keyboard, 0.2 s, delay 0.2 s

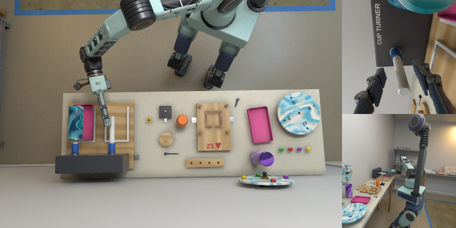R -264 1066 91, 23 13 -96, -29 95 6, 54. Camera 2048, 0 99 11, 100 0 0

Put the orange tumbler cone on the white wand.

> d51 r4 w6 i11 q4 j7 z22
